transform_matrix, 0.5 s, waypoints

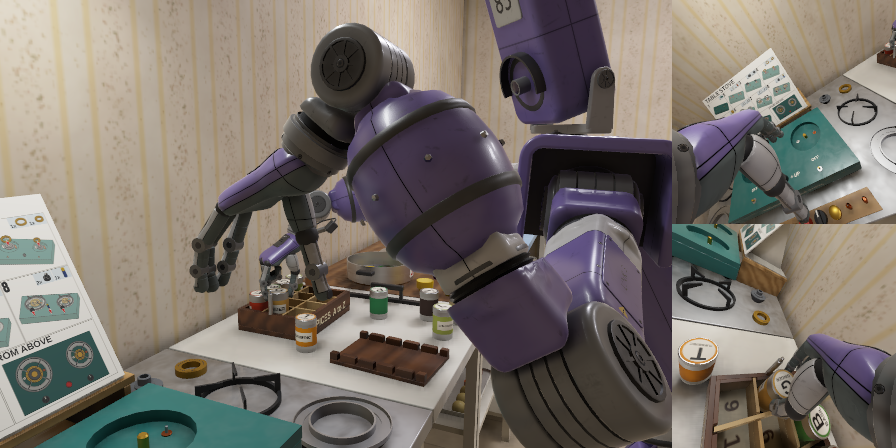R 665 -134 929, 0 2 -100, 66 75 1, 24, tips 15 21 124, 14 75 125, 7 45 63, -10 43 56. L 370 442 1146, 0 0 -100, -100 0 0, 96, tips 15 12 123, 21 -106 124, 4 -106 125, -13 -107 122. Base. Camera 124 882 1292, 36 -92 -17, -93 -36 -1
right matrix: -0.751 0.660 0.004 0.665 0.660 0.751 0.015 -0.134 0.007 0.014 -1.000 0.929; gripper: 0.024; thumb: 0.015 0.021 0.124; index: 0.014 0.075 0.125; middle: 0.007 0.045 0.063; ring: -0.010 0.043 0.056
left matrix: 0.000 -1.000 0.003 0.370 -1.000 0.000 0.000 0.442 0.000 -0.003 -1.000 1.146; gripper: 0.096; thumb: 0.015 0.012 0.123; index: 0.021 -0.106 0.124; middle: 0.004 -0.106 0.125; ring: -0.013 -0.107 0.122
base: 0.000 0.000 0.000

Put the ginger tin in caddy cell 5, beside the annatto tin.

right matrix: -0.751 0.661 0.005 0.665 0.661 0.750 0.015 -0.135 0.006 0.014 -1.000 0.916; gripper: 0.018; thumb: 0.015 0.022 0.124; index: 0.015 0.073 0.125
left matrix: 0.000 -1.000 0.003 0.370 -1.000 0.000 0.000 0.443 0.000 -0.003 -1.000 1.146
